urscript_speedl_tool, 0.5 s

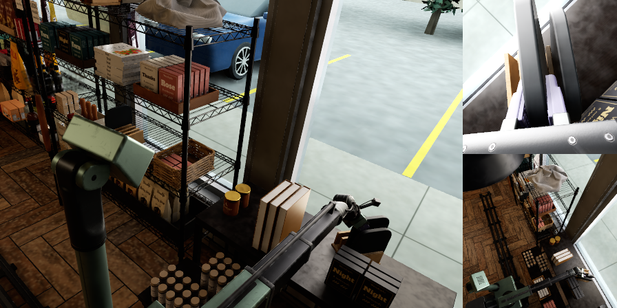R 632 911 1043, 68 71 18, 26 -1 -97, 18. Base. Camera 1007, 5 51 86, 99 -10 0

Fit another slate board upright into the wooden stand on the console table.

speedl(in_tool([-0.016, -0.001, 0.017, 0.00, 0.00, 0.00]), a=5)
rq_move(255)
set_base([0.000, 0.000, 0.000])
